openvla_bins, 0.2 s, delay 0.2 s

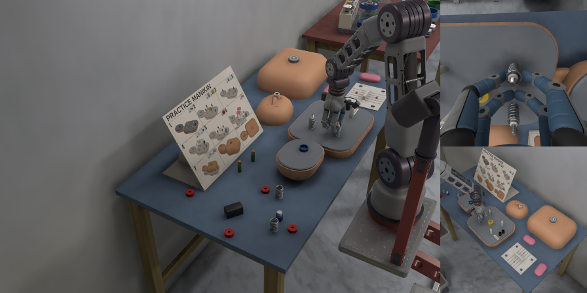R 426 -78 1779, 4 79 61, -55 53 -64, 21, tips 18 -17 147, 18 19 147, -18 7 143, -18 -6 143. Base. Camera 1108, -5 -80 -60

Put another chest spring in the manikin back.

128 127 127 128 128 128 43 128 122 130 128 137 130 128 131 129 128 126 129 128 128 128
